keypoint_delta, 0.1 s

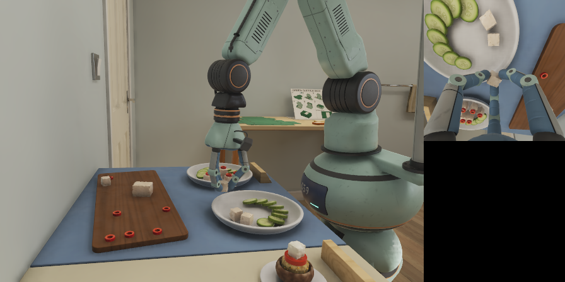R 35 238 668, -1 100 0, -100 -1 6, 20, tips 0 -18 146, 16 8 147, -16 9 146. Base. Camera 309, 1 20 98, 100 -3 0

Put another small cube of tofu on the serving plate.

R519508480487499499516500500t500502499i497499499m503498499
